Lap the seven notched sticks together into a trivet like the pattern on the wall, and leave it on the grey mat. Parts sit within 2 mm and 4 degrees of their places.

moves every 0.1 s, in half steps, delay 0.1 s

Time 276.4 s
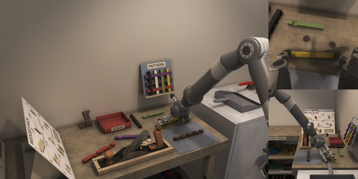C524 R556694571471583548585499553152t500407676i530625657m500590678r470625657e616564484

Rt500511500m500488500
Rt500510499m500491499
Rt500505503i500498501m500486505r500498502
Rt500515506i500495504m500470507r500495505
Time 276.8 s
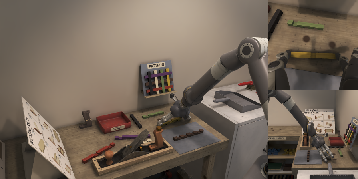C524 R556694571471583548585499553145t500416675i530624657m500584676r470625657e616564484

Rt500524507i500493506m500457506r500491507
Rt500526506i500492506m500460504r500492507
Rt500529505i500492506m500459503r500492506
Ri500492506r500492506
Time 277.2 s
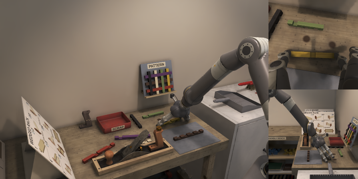C524 R556694571471583548585499553143t500414677i530616664m500581679r470616664e616564484

Ri500492505r500492505
Rt500527504i500508494r500507494
Ri500512491r500512490
Rt500527505i500512491r500512490
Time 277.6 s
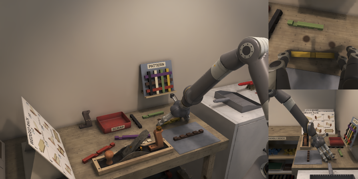C524 R556694571472583548585499553143t500415676i530615665m500581679r470616664e616564484

Ri500509492
Rr500502499
hold
hold
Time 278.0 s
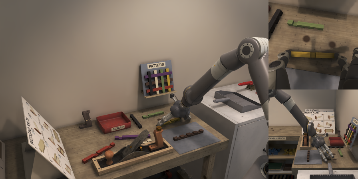C524 R556694571471583548585499553143t500415676i530626656m500581679r470625657e616564484

hold
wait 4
Re482494496
Re469488495
Re467488496
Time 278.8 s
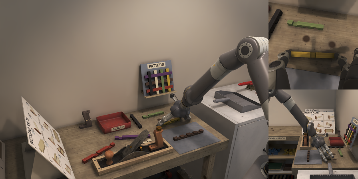C524 R556694571471583548585499552143t500415676i530627655m500581679r470624657e614563484

R502502501e460488495
Re454488494
Re447488491
Re443490489
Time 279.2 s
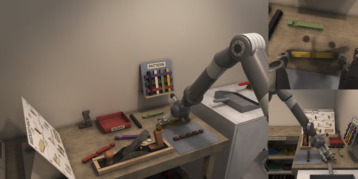C524 R556694571471583548585499553143t500415676i530627655m500581679r470624657e607560483

Re449490492
Re453490496
Re458490500
Re462492500
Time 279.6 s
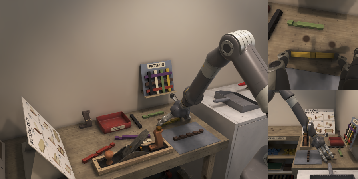C524 R556694571471583548585499553143t500415676i530627655m500581679r470624657e596558482

Re467494500
R500500500e471494502
Re474494504
Re479494502
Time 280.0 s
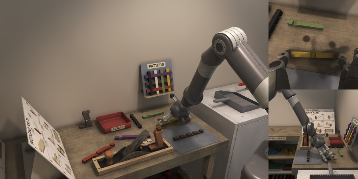C524 R556694571471583548585499553143t500415676i530627655m500581679r470624657e589556482

Re482496501
R500498500e487496500
Re491496500
hold
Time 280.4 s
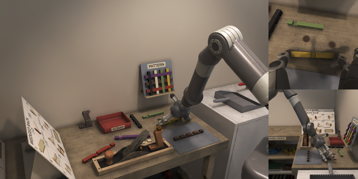C524 R556694571471583548585499553143t500415676i530627655m500581679r470624657e585555483

hold
hold
hold
R502490496497502497500
R504484491490502493500
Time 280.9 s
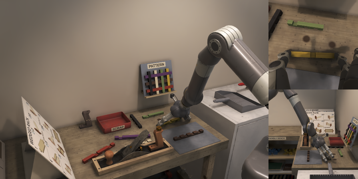C524 R556694570472583547585499552143t500415676i530627655m500581679r470624657e584555483

R506484492490502493500
R509496495492502494500
R502504490490500493500
R501490498493500497500e607504554
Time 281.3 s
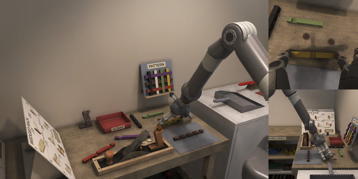C524 R557693568478588542586498551143t500415676i530627655m500581679r470624657e600551489

R505480504495500497500e584504539
R503490499495500497500e554508525
R501498494493502497500
R501498494491502496500
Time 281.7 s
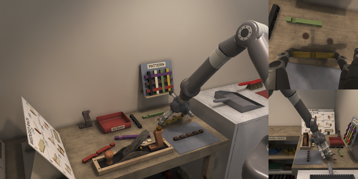C524 R558690568480590538586497551143t500415676i530627655m500581679r470624657e617552498

R502496496493500497500
R504498495494500495500
R503498495492502494500
R507496490483504490500
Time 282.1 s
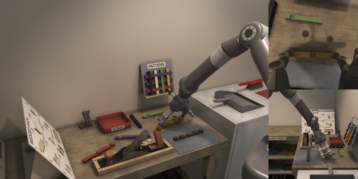C524 R559689567484593533587497550143t500415676i530627655m500581679r470624657e622553500

R514492484471504482500
R519494478462506478500
R517498473456506475500
R516504470454504476500
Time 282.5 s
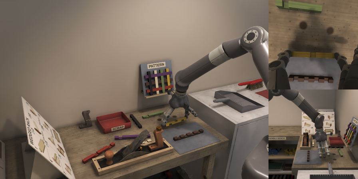C524 R563688563498599511588496547143t500415676i530627655m500581679r470624657e627559506

R518508471454504476500e490580541
R519510473457506478500e497592545
R518510475462504482500e510602544
R515508478466502487500e518612541
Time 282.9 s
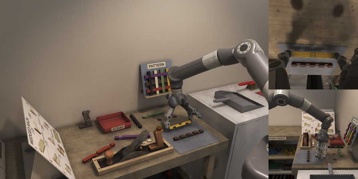C524 R567689556514597478589497545143t500415676i530627655m500581679r470624657e625575514

R514510484471504487500e516614532
R512512488478504490500e509598524
R508518493485502493500e504566511
R505518494493500497500e495538506
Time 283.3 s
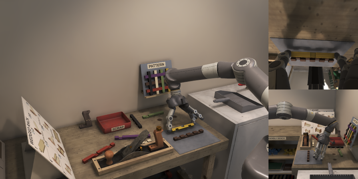C524 R569691552520590460590499543143t500415676i530627655m500581679r470624657e630598521

R502510496496500498500e497520503
Re497506501
hold
R500500500
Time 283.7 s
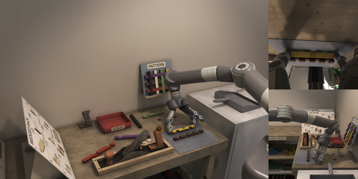C524 R570693551521588458590499543143t500415676i530627655m500581679r470624657e629603522

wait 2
R500500500t500516504m500475504r500501499
Rt500503501m500496501r500501500
Rt500499500m500501500
Rt500498500m500502500r500499501
Rt500497500m500502501
Rt500498502m500505501
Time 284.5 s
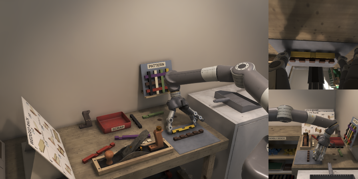C524 R570693551521588458590499543148t500412676i530627655m500584678r470625657e629603522

Rt500495500i500499501m500505500
Rt500497500
Rr500500499
Ri500499501m500501500
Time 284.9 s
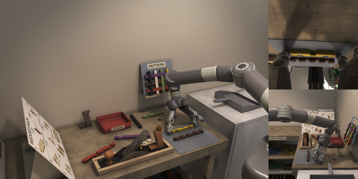C524 R570693551521588458590499543152t500407676i530626656m500589679r470624657e629603522

Rr500502498
Rr500503497
Rr500503497
Rr500505496
Rr500505496
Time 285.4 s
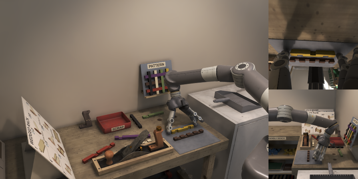C524 R570693551521588458590499543152t500407676i530625656m500590678r470620661e629603522

hold
Rr500502498
R500498500504500502500
R501494498513500506500
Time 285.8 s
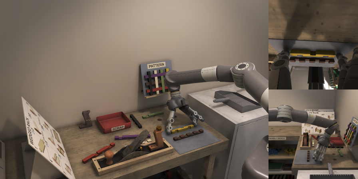C524 R570693551521588458590499543152t500407676i530625657m500590678r470624657e629603522

R503492495526500510500
R505494494537500515500
R505494494544500520500e599460486
R506494492548500524500e604464480
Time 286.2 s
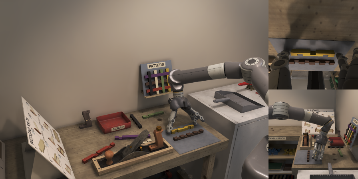C524 R570692551514596475590498543152t500407676i530625657m500590678r470625657e641596521

R504496491550500525500e595466476
R504500491548500524500e581470473
R504502491546500524500e561466473
R504504491543500522500
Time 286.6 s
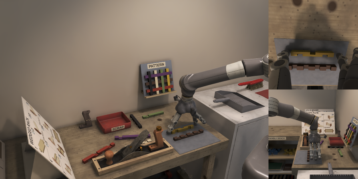C524 R571692550497599512591498542152t500407676i530625657m500590678r470625657e661588516

R503504493539500520500e531476481
R503506495534500518500e526492488
R502506496527500513500
R503508497520500509500
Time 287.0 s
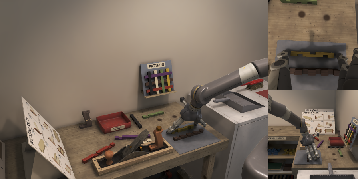C524 R571692549483590540591499542152t500407676i530625657m500590678r470625657e669583511

R503504499514500509500
R500502500
hold
hold
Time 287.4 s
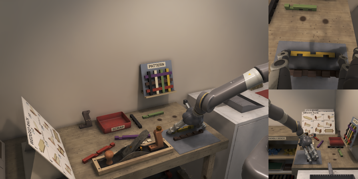C524 R571693549478584550591499542152t500407676i530625657m500590678r470625657e673587511

hold
hold
Rt500506500m500494500
Rt500512500m500488500
Rm500490499
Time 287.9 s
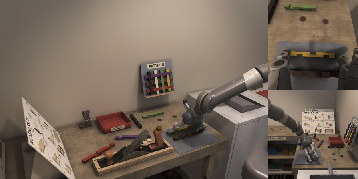C524 R571693549478584550591499542152t500409677i530625657m500588679r470625657e672587511

Rt500504500m500499500
Rt500506504i500495504m500484506r500496503
Rt500516506i500493506m500467507r500493506
Rt500523507i500493506m500458506r500492506
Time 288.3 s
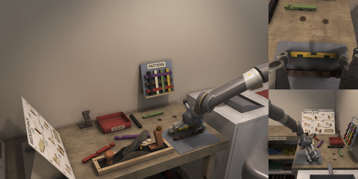C524 R571693549478584550591499542146t500414676i530624657m500584678r470623658e672587511

Rt500525506i500492506m500462504r500492506
Rt500527505i500492506m500461503r500492506
Ri500492506r500492505
Ri500492505r500492505
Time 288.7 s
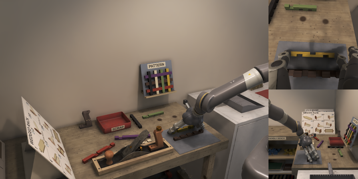C524 R571693549478584550591499542144t500414677i530614665m500581680r470614665e673587511

Ri500511492r500510492
Ri500512491m500459504r500512491
Rt500525505i500512491r500512490
Ri500508493r500509492
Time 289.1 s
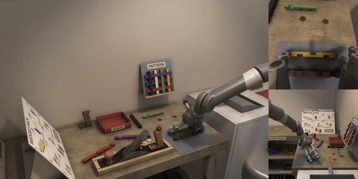C524 R571693549478584550591499542143t500415677i530618662m500582679r470620661e672587511

Rr500505496
Ri500503497r500501499
Ri500503497
hold
hold
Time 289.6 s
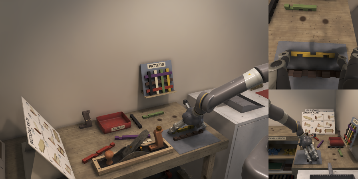C524 R571693549478584550591499542143t500415677i530625657m500582679r470626655e673587511

hold
R499496502492500494500
R500492504481500489500
R497492507472500485500e466468502
R496492509466502482500e467492509
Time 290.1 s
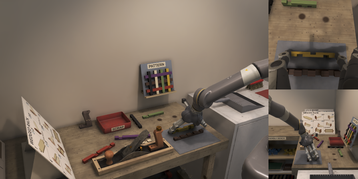C524 R571693549483589541591498542143t500415677i530625656m500581679r470626655e670583511

R493492510463502481500e471528520
R494494508456500480500e464542525
R494498508453500478500e442532526
R493500510453500478500e430538527
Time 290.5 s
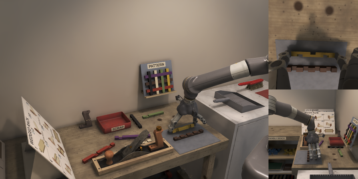C524 R571691551497599512591498542143t500415677i530625656m500581679r470626655e663586515

R494500508456500480500e429542525
R497504507462500482500e427536519
R497504507468500483500e430530514
R496504505474498486500
